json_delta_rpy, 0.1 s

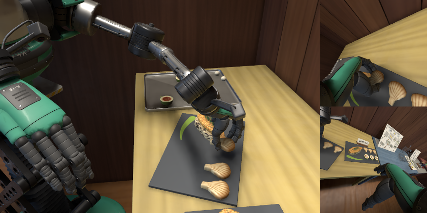R 466 -183 226, 0 0 -100, 100 0 0, 96, tips 15 -12 123, 21 106 124, 4 106 125, -13 107 122, -28 104 102. L 615 189 61, 0 1 -100, -35 -94 0, 38, tips 14 -21 124, 24 -75 125, 6 -74 125, -10 -43 56, -22 -42 51. Base. Camera 773 -359 504, -47 72 -51, 85 52 -4

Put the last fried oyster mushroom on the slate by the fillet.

{"left": {"position": {"x": -0.8, "y": -1.2, "z": -9.0}, "grip": 0.25}}
